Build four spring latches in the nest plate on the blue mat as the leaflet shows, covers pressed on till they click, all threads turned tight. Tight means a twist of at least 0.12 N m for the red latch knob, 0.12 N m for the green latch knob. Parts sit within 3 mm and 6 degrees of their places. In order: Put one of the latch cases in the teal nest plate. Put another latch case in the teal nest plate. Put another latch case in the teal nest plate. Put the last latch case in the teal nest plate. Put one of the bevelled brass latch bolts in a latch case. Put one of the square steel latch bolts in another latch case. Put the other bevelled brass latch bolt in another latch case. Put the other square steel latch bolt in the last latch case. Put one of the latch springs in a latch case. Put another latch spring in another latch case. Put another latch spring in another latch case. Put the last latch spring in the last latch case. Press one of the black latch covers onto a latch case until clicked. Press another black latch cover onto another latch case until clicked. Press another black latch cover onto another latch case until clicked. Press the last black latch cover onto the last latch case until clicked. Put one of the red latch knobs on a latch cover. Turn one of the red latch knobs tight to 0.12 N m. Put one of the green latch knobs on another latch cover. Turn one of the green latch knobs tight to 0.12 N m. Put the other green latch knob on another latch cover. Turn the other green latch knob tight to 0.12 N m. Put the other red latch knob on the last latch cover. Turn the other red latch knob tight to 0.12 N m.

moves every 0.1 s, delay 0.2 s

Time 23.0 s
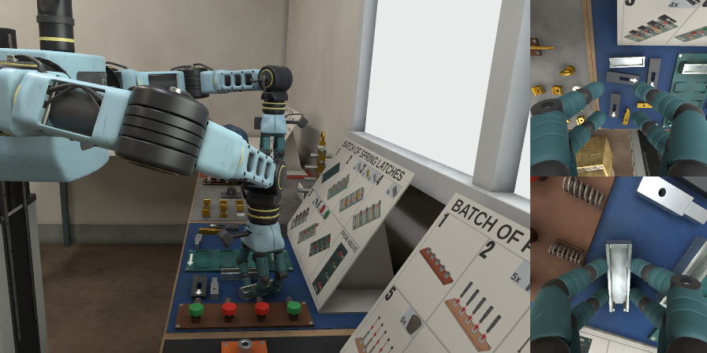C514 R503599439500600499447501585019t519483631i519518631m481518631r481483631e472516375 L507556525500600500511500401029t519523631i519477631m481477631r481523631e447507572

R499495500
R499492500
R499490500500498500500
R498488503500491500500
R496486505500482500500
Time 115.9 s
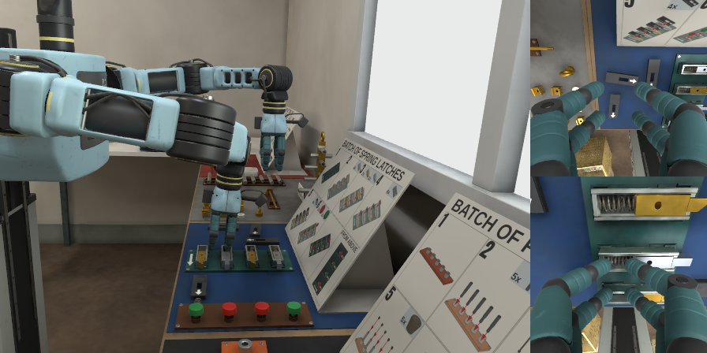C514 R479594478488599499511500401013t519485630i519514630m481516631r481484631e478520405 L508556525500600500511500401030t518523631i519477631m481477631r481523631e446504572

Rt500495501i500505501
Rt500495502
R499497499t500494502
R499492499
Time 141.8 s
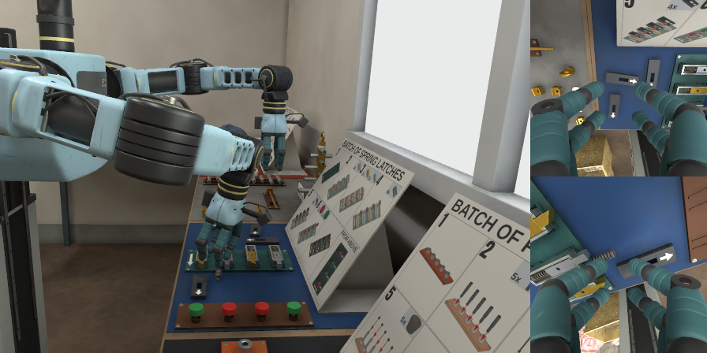C514 R479589451476597505475499403020t519482631i519518631m481518631r481482631e472519376 L508556525500600500511500401030t518523631i519477631m481477631r481523631e446504572

R497502503501490501500
hold
hold
hold
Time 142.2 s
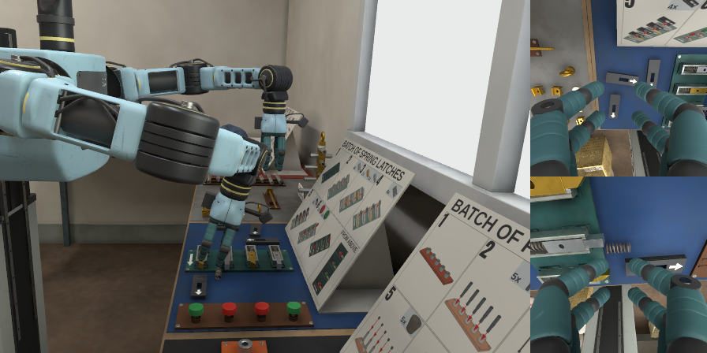C514 R478590454470596499503500400020t519482631i519518631m481518631r481482631e474521383 L508556525500600500511500401030t518523631i519477631m481477631r481523631e446504572

hold
R500502498500499500500
R500506497499498500500
R500511497
R499514498
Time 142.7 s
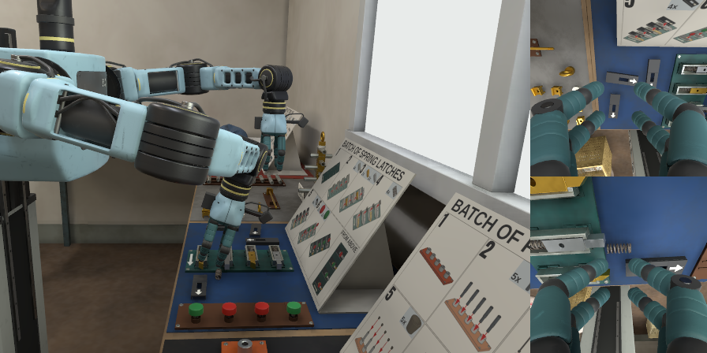C514 R478591454470596499505500400020t519482631i519518631m481518631r481482631e474521383 L508556525500600500511500401030t518523631i519477631m481477631r481523631e446504572

R499513499
R499511499
hold
R499503500
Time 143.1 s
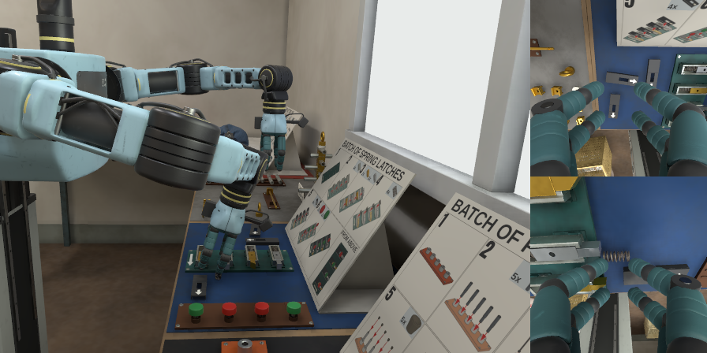C514 R478595454470595497507499400020t519482631i519518631m481518631r481482631e474523384 L508556525500600500511500401030t518523631i519477631m481477631r481523631e446504572

hold
hold
Rt500504500i500496500m500495500r500504500
hold
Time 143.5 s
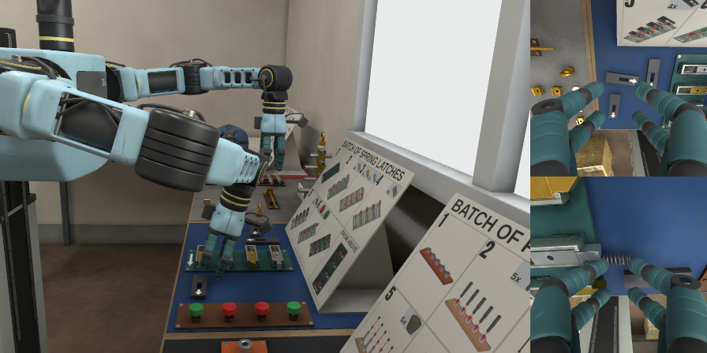C514 R478596454470595498507500400019t519482631i519518631m481518631r481483631e474524384 L508556525500600500511500401030t518523631i519477631m481477631r481523631e446504572

R499501499t500504500i500496500m500495500
Rt500504500i500496500m500495500r500504500
Rt500499500i500496500m500495500
Ri500496500m500495500r500504500
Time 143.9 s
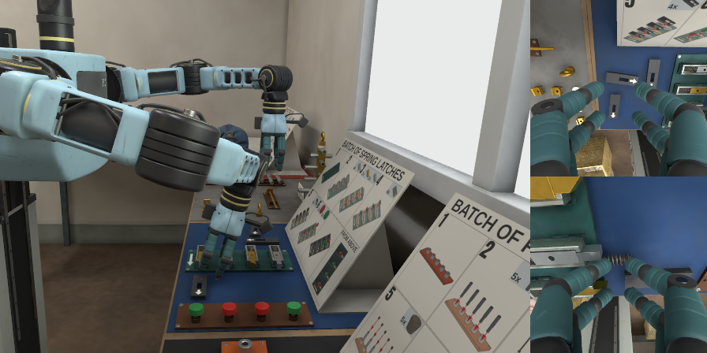C514 R478596454470596498507500400013t519485631i519514631m481514631r481486631e474524384 L508556525500600500511500401030t518523631i519477631m481477631r481523631e446504572

Ri500501500m500495500r500504501
Rm500495500
Ri500502500m500495500r500504500
Rr500505500
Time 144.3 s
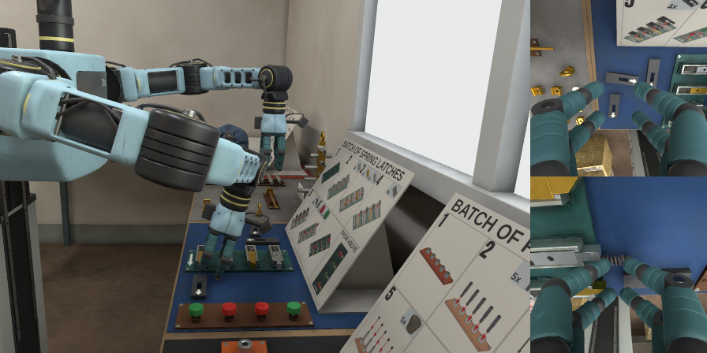C514 R478596454471596498507500400012t519484631i519512631m481509631r481489631e474524384 L508556525500600500511500401030t518523631i519477631m481477631r481523631e446504572

Rt500502499i500496499m500497498r500504498
Rt500504499i500493498m500494497r500507497
hold
hold
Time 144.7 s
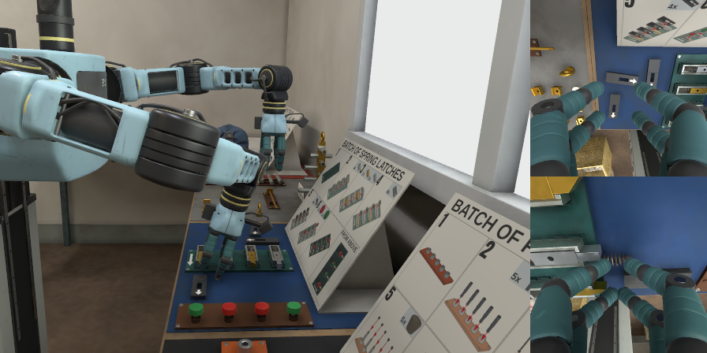C514 R478596454471596498507500400012t519485631i519513631m481506631r481492632e474524384 L508556525500600500511500401030t518523631i519477631m481477631r481523631e446504572

R499498499
R498493499
R497486501501500500500
R495479506502499498500
R491477514503499497500
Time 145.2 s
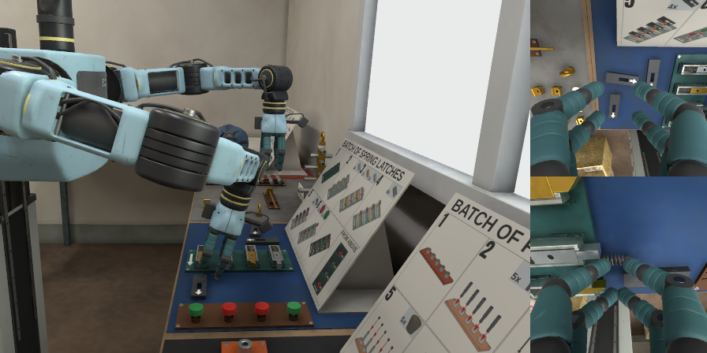C514 R478595454470596497507499400012t519484631i519513631m481505631r481493631e474523384 L508556525500600500511500401030t518523631i519477631m481477631r481523631e446504572

R485479525505499495500
R479485534506499494500
R475492540508499493500
R475498540508499493500
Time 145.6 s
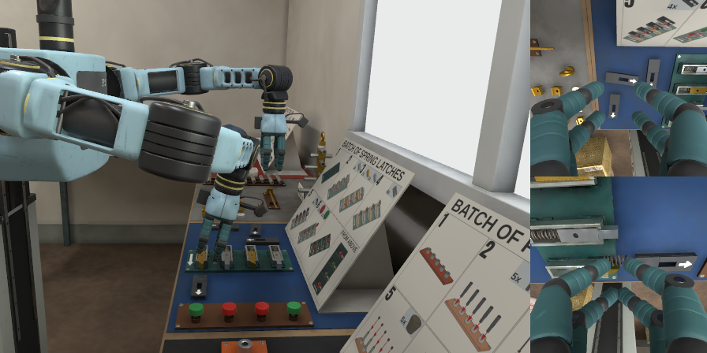C514 R475588459474597501508503400012t519485631i519513631m481505631r481493631e475521384 L508556525500600500511500401030t518523631i519477631m481477631r481523631e446504572

R477503536509499493500
R481505528508499494500
R486507520507499495500
R491506512506500496500
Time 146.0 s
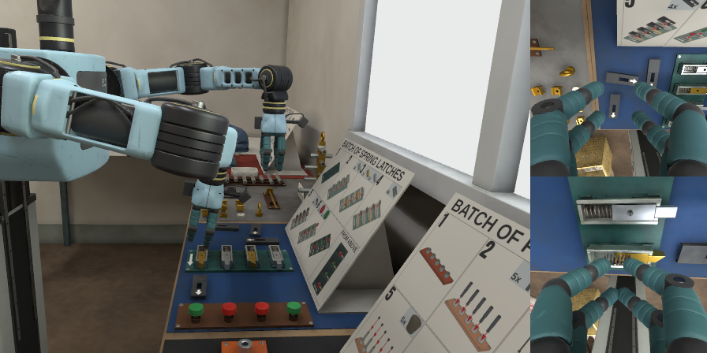C514 R468588472482598509510510401012t519485631i519513631m481505631r481493631e477521391 L508556525500600500511500401030t518523631i519477631m481477631r481523631e446504572

R495504506
R497502502502500499500
hold
R499500499
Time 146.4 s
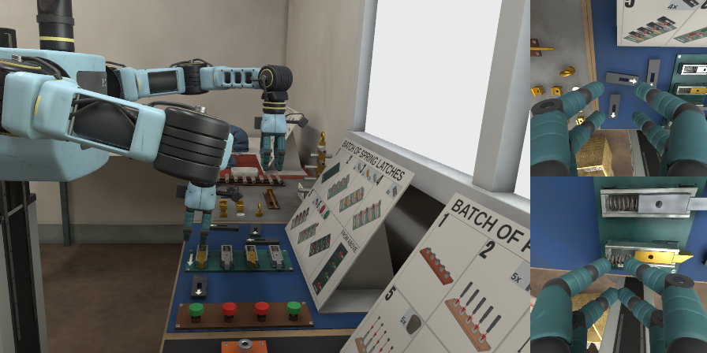C514 R465590477486598514510516402012t519485631i519513631m481505631r481493631e477523393 L508556525500600500511500401030t518523631i519477631m481477631r481523631e446504572

hold
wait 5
R500502498
R500505497
R500505496
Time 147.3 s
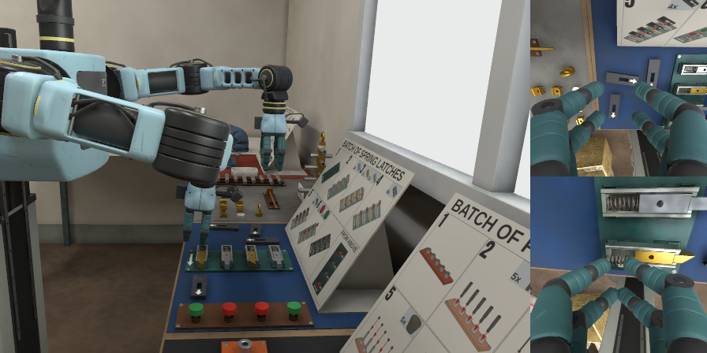C514 R465590477486598514511516402012t519485631i519513631m481505631r481493631e477523393 L508556525500600500511500401030t518523631i519477631m481477631r481523631e446504572

R500503496499500500500
R499502498495500499500
R499503500491500499500
R499505503488500498500
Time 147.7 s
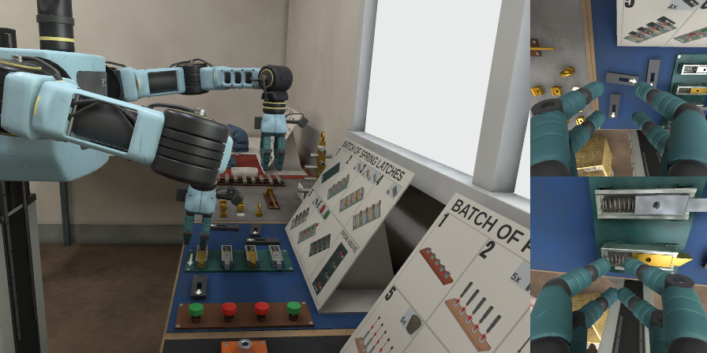C514 R465591476486598514510516402012t519485631i519513631m481505631r481493631e476524393 L508556525500600500511500401030t518523631i519477631m481477631r481523631e446504572

R499505504488500498500e504494529
R499505503491500498500
R499504501
hold
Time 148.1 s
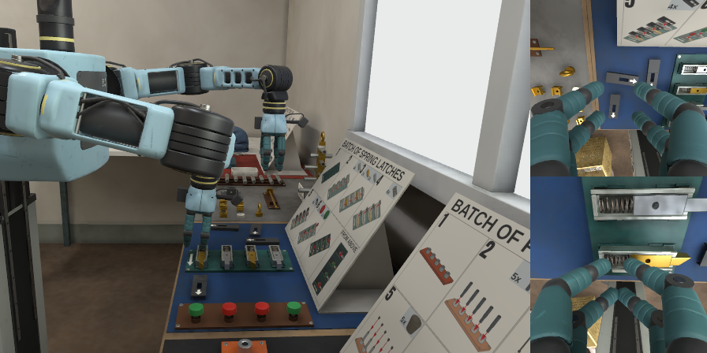C514 R465593476488599502511503401012t519484631i519513631m481505631r481493631e478523400 L508556525500600500511500401030t518523631i519477631m481477631r481523631e446504572

hold
hold
R499500499
hold
hold
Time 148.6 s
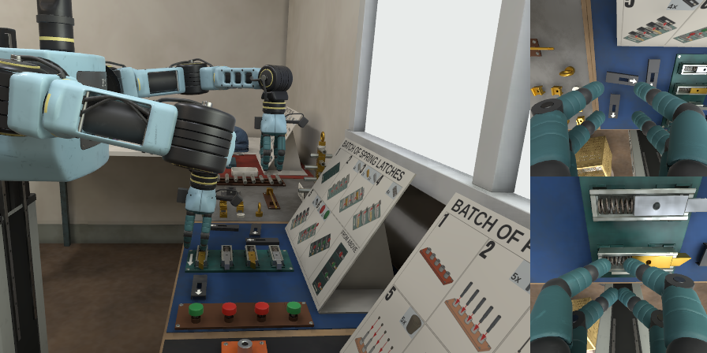C514 R465594476488599499511500401012t519485631i519513631m481505631r481493631e478522403 L508556525500600500511500401030t518523631i519477631m481477631r481523631e446504572

Ri500494498m500496498r500504498
Rt500501499i500499499m500503499r500498499
Rt500498500i500504500m500510500r500491500
Rt500497500i500505500m500512500r500489500
Ri500506501
Rt500497501i500507501
Rt500497501i500506501
